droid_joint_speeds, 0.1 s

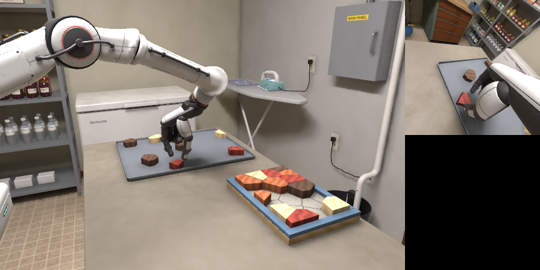R joints -18 61 51 7 97 -145, 659 327 900, 0 0 -100, -55 84 0, 21, tips 21 37 177, 22 96 178, 9 62 105, -14 57 94, -30 56 84. Torso joints 554. Base. Camera 388 -586 1283, 35 88 -32, 93 -38 -2

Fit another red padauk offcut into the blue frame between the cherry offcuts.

[0.00, 0.04, 0.00, 0.02, -0.04, -0.01, 0.85, 0.000, 0.000, 0.000, 0.000, 0.000, 0.000, 0.000, 0.000, 0.000, 0.000, 0.000, 0.000, 0.000, 0.000, 0.000, 0.000, 0.000, 0.000, 0.00]
